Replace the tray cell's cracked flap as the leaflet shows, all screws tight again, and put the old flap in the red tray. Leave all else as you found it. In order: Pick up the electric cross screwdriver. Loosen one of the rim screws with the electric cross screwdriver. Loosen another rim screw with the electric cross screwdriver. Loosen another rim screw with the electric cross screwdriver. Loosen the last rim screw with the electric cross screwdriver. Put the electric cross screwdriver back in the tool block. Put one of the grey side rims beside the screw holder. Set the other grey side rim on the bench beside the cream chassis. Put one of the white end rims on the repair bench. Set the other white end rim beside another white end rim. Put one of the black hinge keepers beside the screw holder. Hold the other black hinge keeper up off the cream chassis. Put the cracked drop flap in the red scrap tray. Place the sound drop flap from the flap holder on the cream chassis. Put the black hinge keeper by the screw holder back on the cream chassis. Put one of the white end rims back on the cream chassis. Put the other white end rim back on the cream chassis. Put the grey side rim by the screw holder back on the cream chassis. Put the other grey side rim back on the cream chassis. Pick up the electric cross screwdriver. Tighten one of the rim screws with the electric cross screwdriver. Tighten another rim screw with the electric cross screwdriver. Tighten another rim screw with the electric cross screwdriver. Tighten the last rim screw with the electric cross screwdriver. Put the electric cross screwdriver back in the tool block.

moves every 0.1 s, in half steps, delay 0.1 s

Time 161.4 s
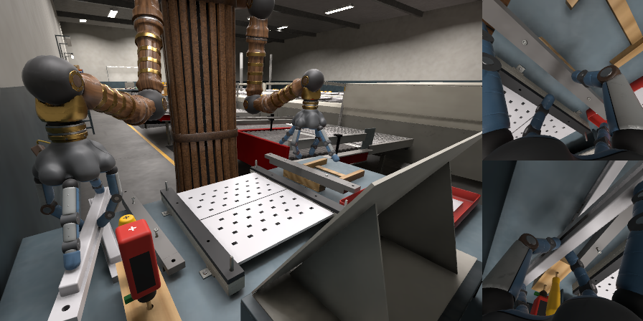C520 R426569357500600499594501534018t500481678i640500663m500519679r361500664e422521462 L569569475500600500582500558054t500536679i644500660m500463679r360500663e518528561

R545500598503536499500
R545500598503536499500
R544500597503536499500
R544500597501536498500
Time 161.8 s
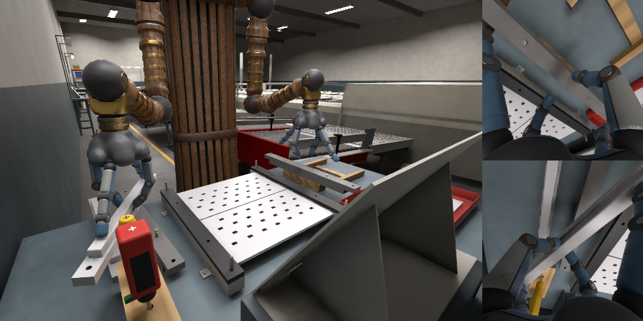C520 R436569379500600499600501507018t500481678i639500663m500519679r361500664e420526481 L569569475500600500582500558054t500536679i644500660m500463679r360500663e518528561

R546500596501534498500
R548500598503534499500
R549500596503534499500
R550500594504534498500
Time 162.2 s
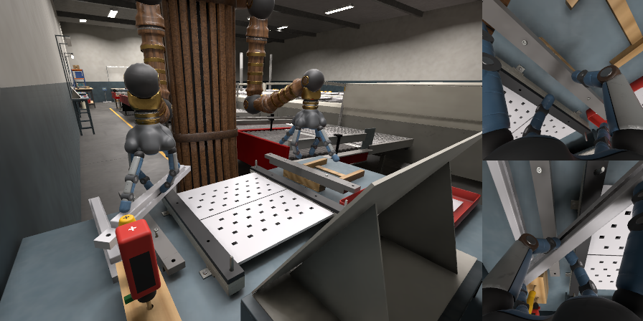C520 R447569402499600498597500476018t500481678i639500663m500519679r361500664e414528497 L569569475500600500582500558054t500536679i644500660m500463679r360500663e518528561

R550498594504534498500
R550498594501534498500
R550500594501534498500
R550500594503532499500
